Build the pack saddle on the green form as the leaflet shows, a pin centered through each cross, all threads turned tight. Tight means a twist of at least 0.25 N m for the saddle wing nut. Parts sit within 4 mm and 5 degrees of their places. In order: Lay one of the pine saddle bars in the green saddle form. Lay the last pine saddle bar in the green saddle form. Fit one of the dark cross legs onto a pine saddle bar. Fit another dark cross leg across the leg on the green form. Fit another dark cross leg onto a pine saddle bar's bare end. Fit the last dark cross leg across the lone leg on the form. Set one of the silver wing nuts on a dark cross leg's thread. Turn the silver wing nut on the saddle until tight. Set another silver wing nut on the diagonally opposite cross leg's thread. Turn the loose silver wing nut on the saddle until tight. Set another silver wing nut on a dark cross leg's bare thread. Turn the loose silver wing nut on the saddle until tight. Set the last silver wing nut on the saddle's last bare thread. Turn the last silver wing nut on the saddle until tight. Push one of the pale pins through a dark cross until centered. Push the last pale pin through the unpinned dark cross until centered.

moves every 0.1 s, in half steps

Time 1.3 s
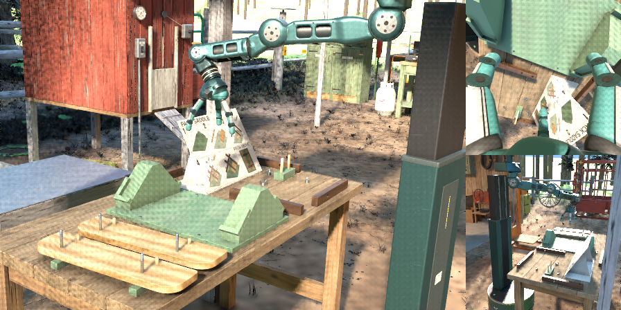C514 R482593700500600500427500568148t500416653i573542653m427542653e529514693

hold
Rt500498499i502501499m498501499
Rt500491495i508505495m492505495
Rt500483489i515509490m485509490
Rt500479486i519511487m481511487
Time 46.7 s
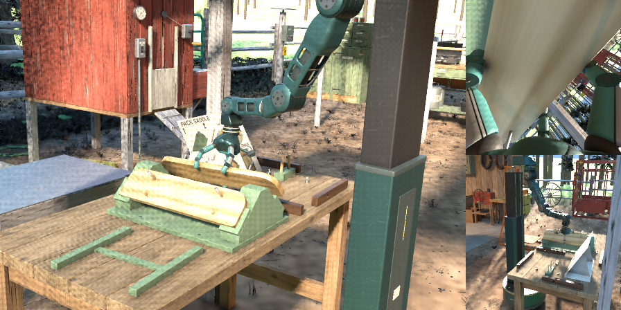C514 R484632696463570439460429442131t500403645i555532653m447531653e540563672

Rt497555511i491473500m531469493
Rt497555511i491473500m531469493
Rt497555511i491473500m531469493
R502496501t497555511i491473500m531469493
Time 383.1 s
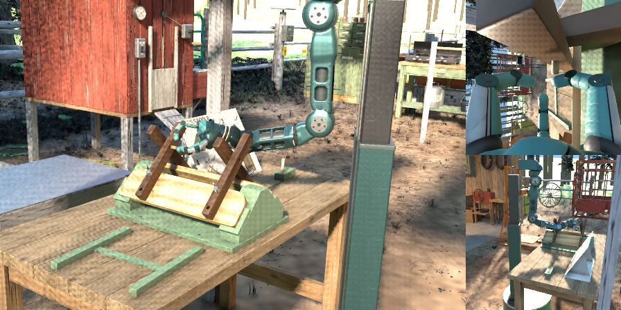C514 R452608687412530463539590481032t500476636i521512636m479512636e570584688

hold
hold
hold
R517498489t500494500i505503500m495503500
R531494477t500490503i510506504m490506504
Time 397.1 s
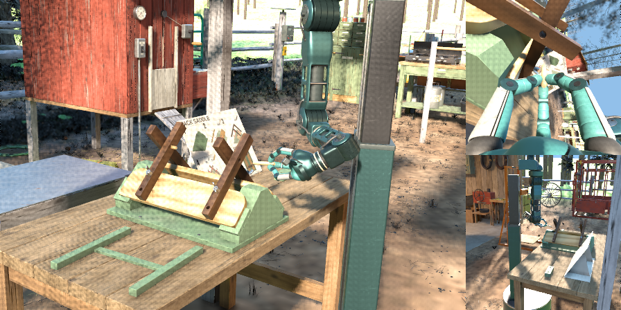C514 R530613653428515568541431559006t500489652i511506651m490506651e564585690

R488500428534476506500t501511494i484493491m515497492
R478494454528482506500t501511494i484493491m515497492
R481496481516490503500t501511494i484493491m515497492
R492498493t501511494i484493491m515497492
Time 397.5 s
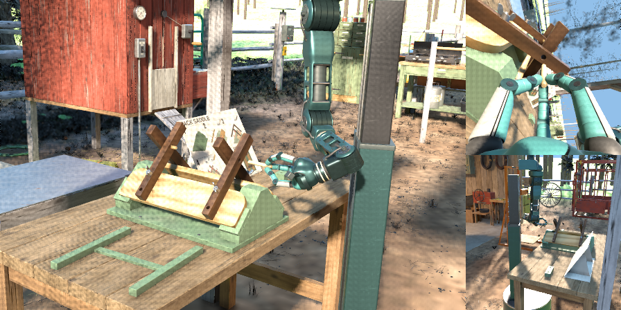C514 R527612644421501561538423551006t500489652i511506651m490506651e566584681

R498500499500498500500t501511494i484493491m515497492
Rt501511494i484493491m515497492
R497500501t501511494i484493491m515497492
R487500502499496502500t501511494i484493491m515497492
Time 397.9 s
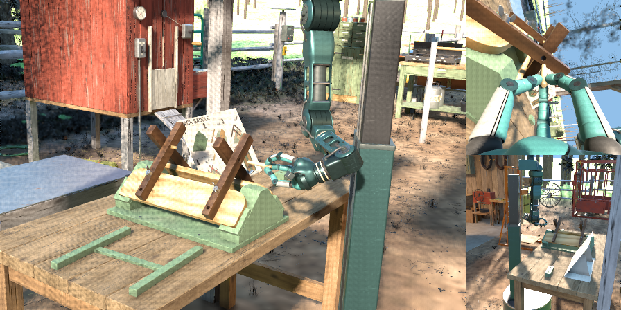C514 R526612644420501560538423551006t500489652i511506651m490506651e566584681

R473500503499492502500t501511494i484493491m515497492
R471500509501490503500t501511494i484493491m515497492
R477500511t501511494i484493491m516497492
R488500510t501511494i484493491m516497492
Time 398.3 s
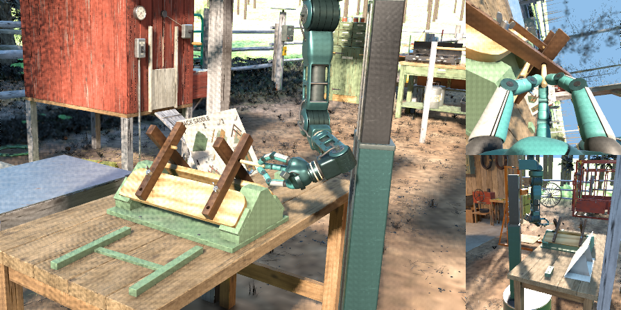C514 R521612645417500556536423553006t500489652i511506651m490506651e565585686

R493500508t501511494i484493491m516497492
R495500507t501511494i484493491m516497492
R494500506t501511494i484493491m515497492
R492500506t501511494i484493491m515497492
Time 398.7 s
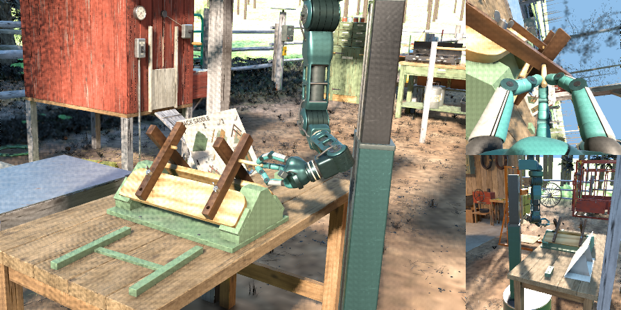C514 R520612647417500556536423553006t500489652i511506651m490506651e564585687

R492500506t501510494i484493491m516497492
R492500506t501510494i484493491m516497492
R492500506t501511495i484493491m516497492
Rt501512494i482492489m517497491
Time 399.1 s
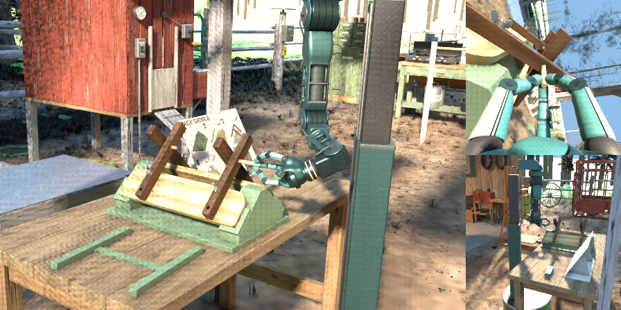C514 R518612648417500556536423553006t500489652i511506651m490506651e564585689

Rt501513493i481492488m518496490
Rt501513493i482492489m518497490
Rt501512494i484493491m517497491
R497500501t501511494i485494491m517497491
R489500507t501511494i484493491m517497491
R480500514t501511494i484493491m517497491
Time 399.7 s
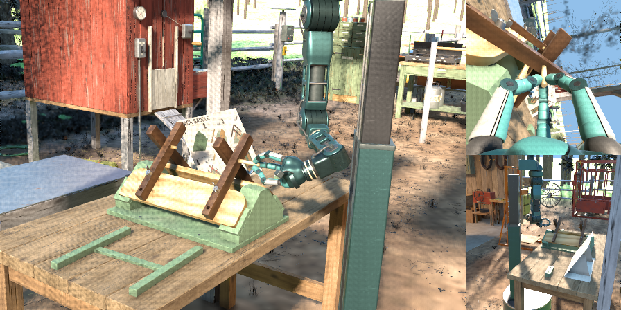C514 R517612648417500556536423553006t500489652i511506651m490506650e564585689

R474500520t501511494i483493490m517498491
R474500520t501511494i483493490m517498491
R474500518500498500500t501511494i483493490m517498491
R474500518t501511494i484493490m517498491
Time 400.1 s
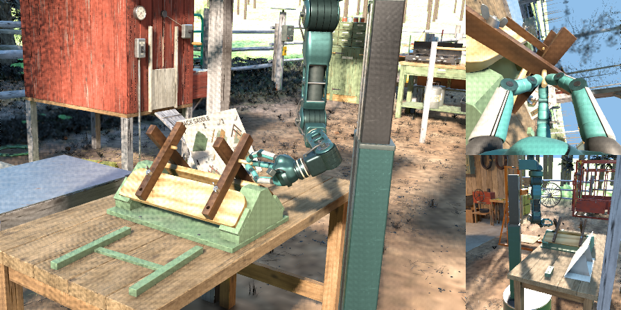C514 R512612652417500556536423553006t500489652i511506651m490506650e564585694

R477500517t501511494i484493490m517498491
R480500514t501511494i483493490m517498491
R483500511t501511494i483493490m517498491
R486500510t501512494i482492490m518497491
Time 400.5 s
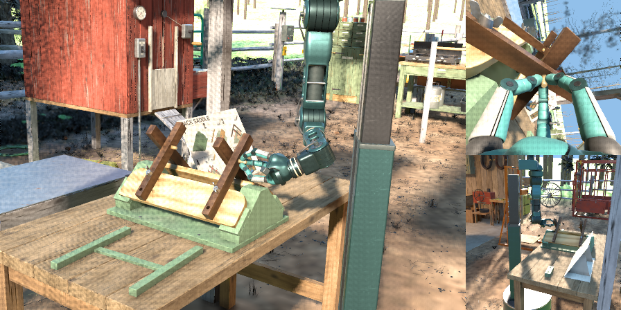C514 R508612655417500556536423553006t500489652i511506651m490506650e564584697

Rt501512494i482492489m518497491
Rt501512494i482492490m518498491
Rt501512494i482493490m518498491
Rt501511494i483493491m517498491
Rt501509496i487495494m512497494
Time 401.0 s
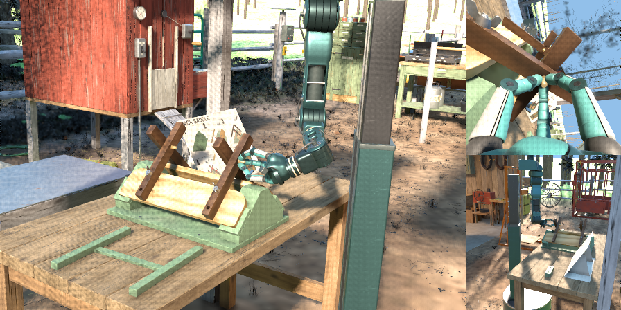C514 R507612655417500555536423553006t500489652i511506651m490506650e564584697

Rt500503499i496498498m505499498
Rt500499500i500500499m499500500
R497500503t500499500i501501500
Rt500498500i501501500m499501500
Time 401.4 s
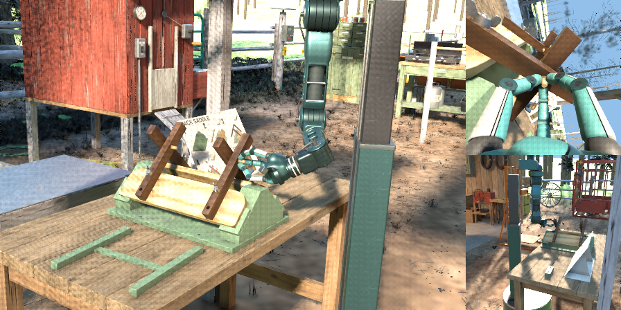C514 R507612655417500555536423553009t500488652i512507652m489506651e564584697

Rt500497500i502501500m498501500
Rt500492500i505503500m495503500
Rt500486501i510506501m491505501
Rt500485501i512507501m491505501
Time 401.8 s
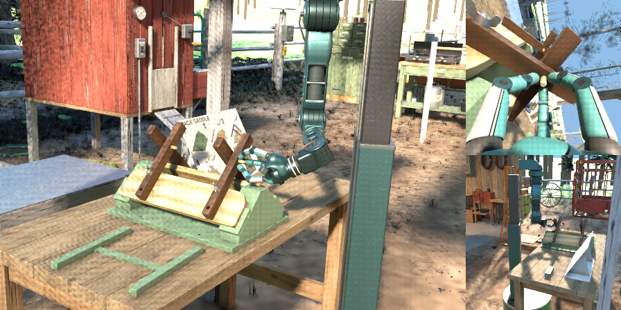C514 R507612656417500555536423553022t500480651i517510651m484509651e564584698

Rt500487501i511507501m491505502
Rt500491501i509505501m492505502
Rt500498501i503501501m495503502
R499500502t500507498i491495497m506496498
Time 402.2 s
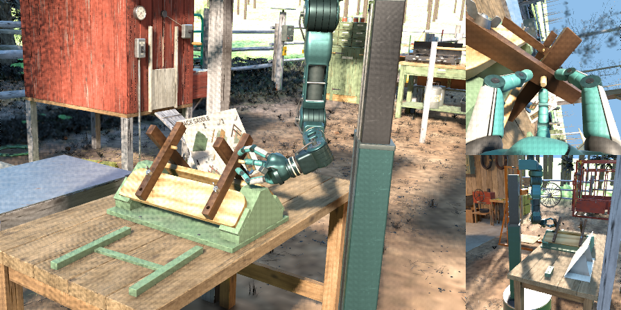C514 R507612655417500555536423553039t500471652i526515652m480512651e564584697

Rt500518493i477487489m519489490
R502500501t500527487i467481480m530483480
R503500497i474485484m525486483
R506502494t500510496i487492493m513493493
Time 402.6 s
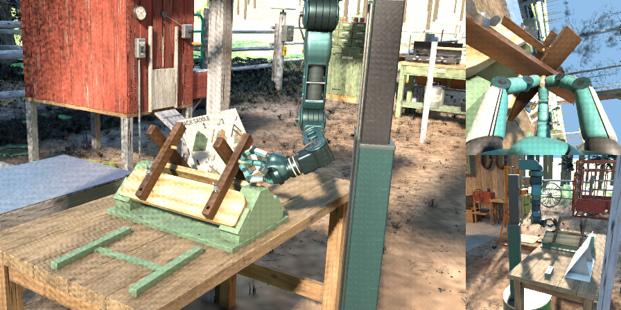C514 R507612656417500556536423553005t500486647i510506646m493504645e564584697

Rt500504500i494497499m505497499
Rt500497502i501501502m498501502
Rt500491504i508505505m491505505
Rt500491503i509505504m491506504
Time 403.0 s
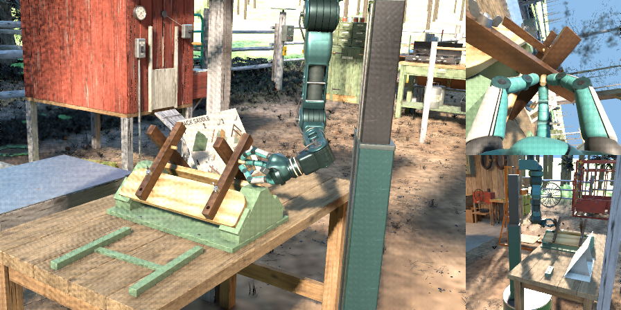C514 R508612655417500555536423553016t500481650i514508650m488507649e564584697

Rt500494503m491505504
Rt500497501i505503501m492504502
Ri503502501
R500498500
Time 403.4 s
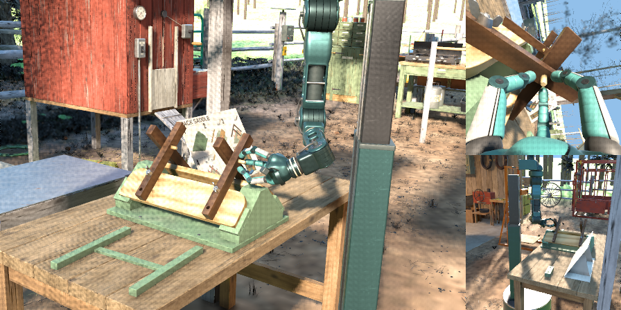C514 R508612655417500555536423553031t500476652i521512652m480512652e564584697

hold
hold
hold
R514500490
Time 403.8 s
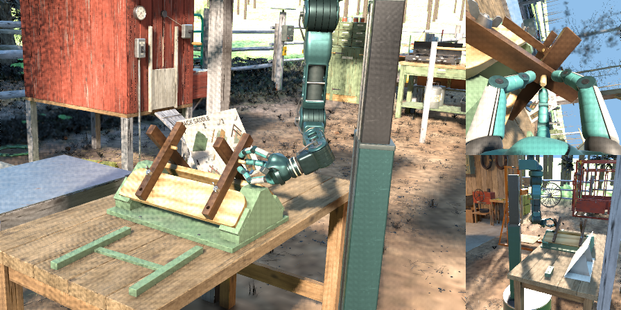C514 R508612655417500556536423553032t500476652i521512652m479512652e564584697

R530498481
R535490485
R529480497
R517476510
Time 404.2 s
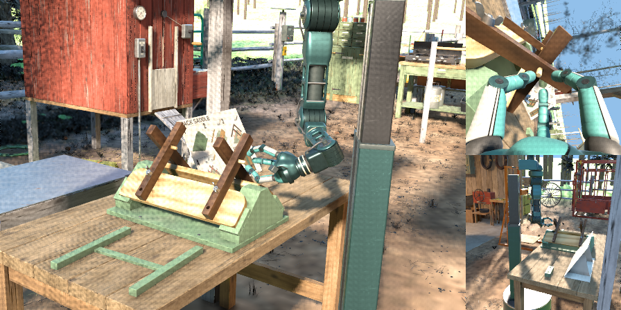C514 R514609653417500555535423553032t500476652i521512652m479512652e564585695

R507478517
R499486515
R495494509
R494498504
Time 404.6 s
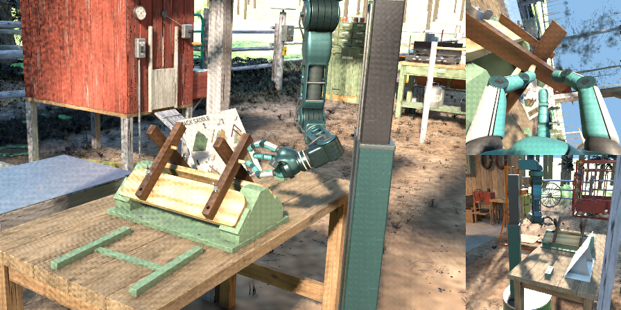C514 R514607655417500555536423553032t500476652i521512652m479512652e563584698

R493500502
R495500502
R497500503
hold
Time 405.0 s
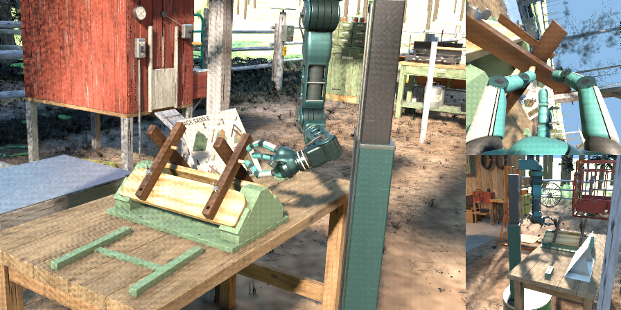C514 R513607656417500555536423553032t500476652i521512652m479512652e563584698

hold
hold
hold
hold
R519500488
